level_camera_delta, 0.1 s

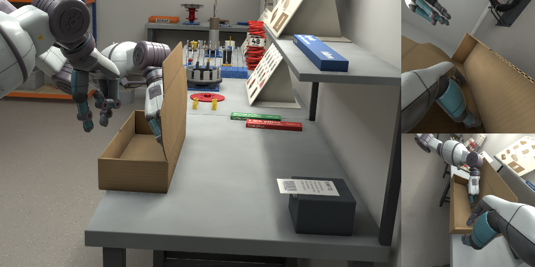R -208 309 1087, -1 100 -2, 52 2 85, 13, tips 21 35 153, 23 83 155, 9 53 90. L -58 438 1331, 41 91 -4, 6 1 100, 68, tips 22 2 153, 22 -117 155, 8 -54 93. Base. Camera 1221, 1 29 96, 100 -4 0

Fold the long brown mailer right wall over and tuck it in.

R490475497501519500512t500491500i499509500m500501502 L527500499500499499499t500499500i500500500m500500500 B500500500
